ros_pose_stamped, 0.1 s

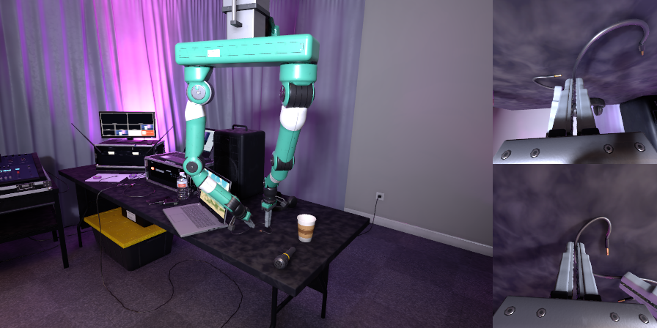R 298 0 25, 13 9 -99, -97 23 -11, 4. L 218 56 41, 70 -11 -71, 16 99 0, 4. Base. Camera -1021 -474 688, 88 40 -24, 42 -91 1
right_pose: {position: {x: 0.2975, y: -0.0003, z: 0.0248}, orientation: {x: -0.619, y: 0.782, z: -0.006, w: 0.078}}
right_gripper: {position: 0.0041}
left_pose: {position: {x: 0.2178, y: 0.0563, z: 0.0406}, orientation: {x: 0.071, y: 0.921, z: -0.031, w: 0.381}}
left_gripper: {position: 0.0038}
base: {forward: 0.0000, left: 0.0000, turn_left: 0.000}

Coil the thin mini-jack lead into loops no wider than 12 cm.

right_pose: {position: {x: 0.2978, y: -0.0001, z: 0.0249}, orientation: {x: -0.360, y: 0.930, z: 0.017, w: 0.076}}
right_gripper: {position: 0.0000}
left_pose: {position: {x: 0.2373, y: 0.0604, z: 0.0428}, orientation: {x: 0.103, y: 0.914, z: -0.045, w: 0.389}}
left_gripper: {position: 0.0000}
base: {forward: 0.0000, left: 0.0001, turn_left: 0.000}
